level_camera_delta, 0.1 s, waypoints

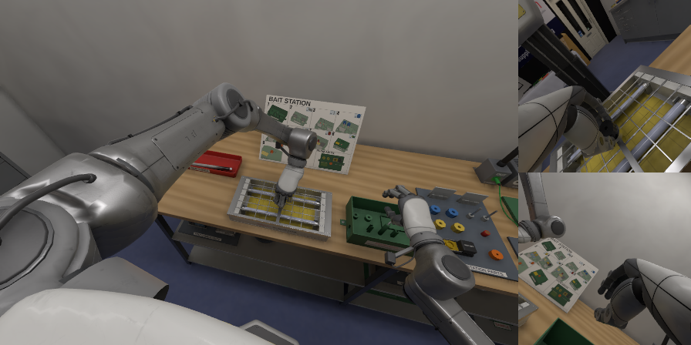R 386 547 356, 7 71 70, 7 -71 70, 25, tips 15 30 134, 26 71 136, 7 71 136, -11 44 71. L 86 676 457, 1 100 -2, 43 1 90, 23, tips 15 -28 134, 25 -69 135, 6 -67 135, -11 -47 60. Base. Head 24 49. Camera 760, 0 75 66, 100 0 0

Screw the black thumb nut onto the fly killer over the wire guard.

R499500501499500500499t500500499m500500500r500500499 L497503501501600500486t498484496i499508498m500505498r500500500 B500501500 E498500
